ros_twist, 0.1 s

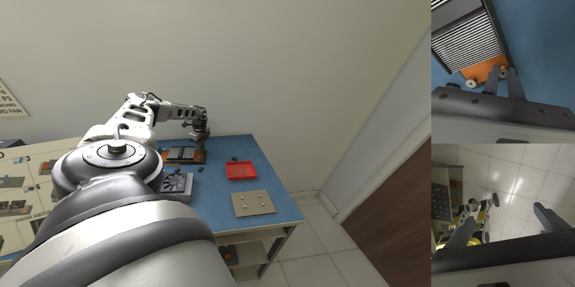R 280 -356 1143, 0 0 -100, 0 -100 0, 110. L 356 637 883, 0 0 -100, 92 39 0, 18. Base. Head 57 36. Camera 87 74 1361, 44 68 -58, 84 -54 0

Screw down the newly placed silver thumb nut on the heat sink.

right_twist: {linear: {x: 0.000, y: 0.000, z: 0.000}, angular: {x: 0.00, y: 0.00, z: 0.00}}
right_gripper: {position: 0.110}
left_twist: {linear: {x: 0.000, y: 0.000, z: 0.000}, angular: {x: 0.00, y: 0.00, z: -2.23}}
left_gripper: {position: 0.000}
cmd_vel: {linear: {x: 0.000, y: 0.000}, angular: {z: 0.00}}
head: {pan: 0.00, tilt: 0.00}
